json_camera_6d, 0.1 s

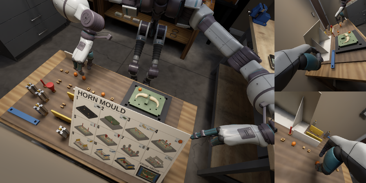R -285 -119 765, -16 57 81, -51 65 -56, 16, tips 21 33 153, 23 84 155, 9 54 92. L 300 202 567, -26 54 80, 96 6 28, 0, tips 44 -96 117, 40 -136 150, 8 -50 80. Base. Camera 1494, 13 -55 -82
{"right": {"position": [-0.285, -0.119, 0.765], "rotation": [0.845, 0.500, -0.188, -0.511, 0.654, -0.558], "gripper": 0.016, "thumb": [0.021, 0.033, 0.153], "index": [0.023, 0.084, 0.155], "middle": [0.009, 0.054, 0.092]}, "left": {"position": [0.300, 0.202, 0.567], "rotation": [-0.099, -0.840, 0.533, 0.959, 0.062, 0.276], "gripper": 0.000, "thumb": [0.044, -0.096, 0.117], "index": [0.040, -0.136, 0.150], "middle": [0.008, -0.050, 0.080]}, "base": [0.000, 0.000, 0.000]}

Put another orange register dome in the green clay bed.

{"right": {"position": [-0.333, -0.128, 0.773], "rotation": [0.893, 0.430, -0.134, -0.424, 0.700, -0.575], "gripper": 0.016, "thumb": [0.021, 0.033, 0.153], "index": [0.023, 0.084, 0.155], "middle": [0.009, 0.054, 0.093]}, "left": {"position": [0.301, 0.202, 0.567], "rotation": [-0.099, -0.840, 0.533, 0.959, 0.062, 0.276], "gripper": 0.000, "thumb": [0.044, -0.095, 0.117], "index": [0.040, -0.135, 0.150], "middle": [0.008, -0.050, 0.080]}, "base": [0.000, 0.000, 0.000]}
